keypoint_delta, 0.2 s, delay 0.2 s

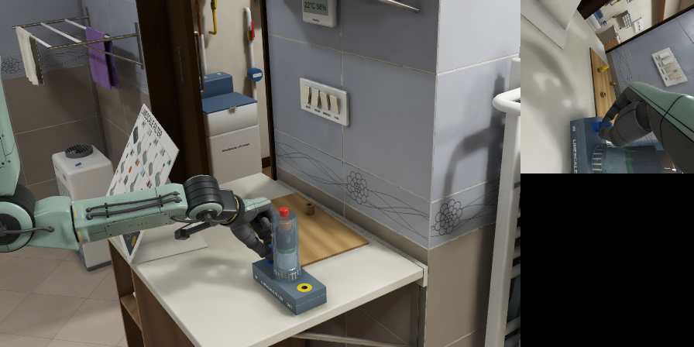R -24 682 1168, 47 88 2, 20 -13 97, 0, tips 19 44 149, 21 70 150, 8 54 77, -13 52 68. Base. Camera 753, -3 39 92, 100 7 0

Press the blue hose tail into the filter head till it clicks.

R500518500500500499500500499t502511496i502488496m500500500r500500500 B500500500
